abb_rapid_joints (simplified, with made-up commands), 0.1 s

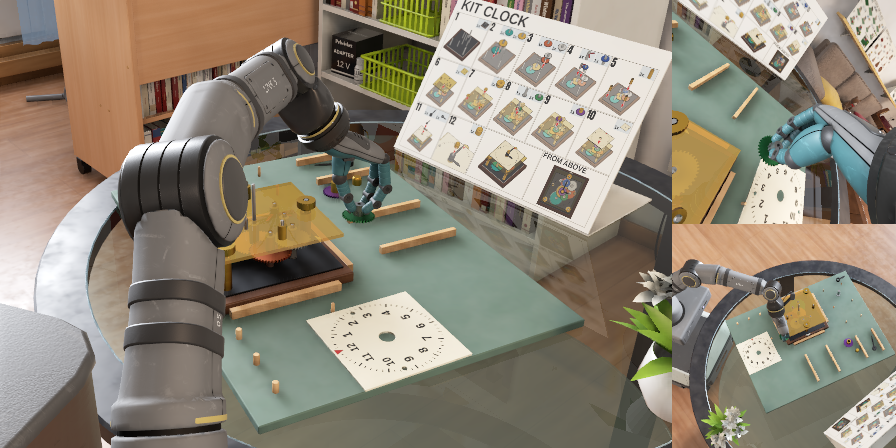R joints -27 40 -22 60 -20 66 70, 621 45 141, 1 0 -100, 60 -80 0, 6, tips 13 30 104, 20 49 106, 5 47 105. Torso joints 229. Base. Camera -297 -236 649, 83 28 -49, 34 -94 3
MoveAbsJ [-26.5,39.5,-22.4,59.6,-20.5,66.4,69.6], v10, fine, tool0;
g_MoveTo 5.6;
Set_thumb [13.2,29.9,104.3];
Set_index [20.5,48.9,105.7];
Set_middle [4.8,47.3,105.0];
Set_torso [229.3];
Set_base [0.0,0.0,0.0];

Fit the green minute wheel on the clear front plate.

MoveAbsJ [-32.3,41.7,-21.4,53.0,-21.2,73.6,72.6], v300, fine, tool0;
g_MoveTo 0.0;
Set_thumb [13.9,37.3,102.0];
Set_index [19.5,45.0,104.5];
Set_middle [5.1,43.9,103.5];
